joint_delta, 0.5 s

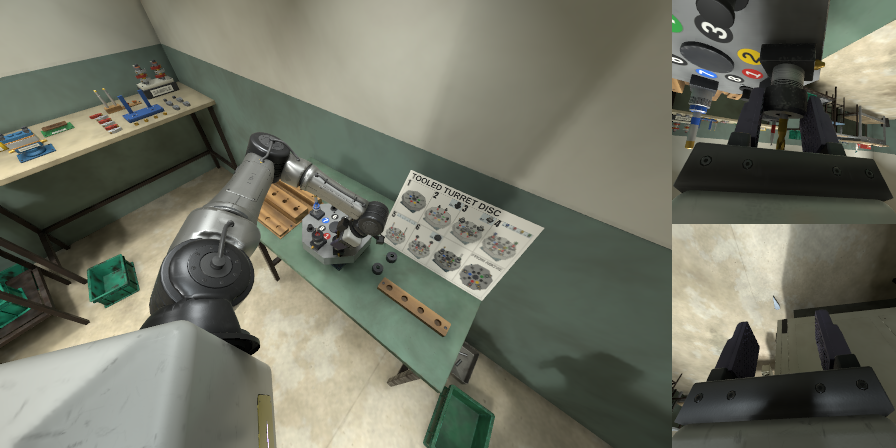R joints 108 89 -90 132 102 -103 6, 322 -411 401, 0 0 -100, 62 -79 0, 61. L joints 53 78 -81 113 76 -103 8, 297 485 147, -50 29 -82, -50 -87 0, 40. Torso joints 431. Base. Head 75 52. Camera 179 73 768, 16 60 -78, 97 -25 0

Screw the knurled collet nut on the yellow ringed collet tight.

R500500500499500500500500 L466555443683133586066490 B500500500
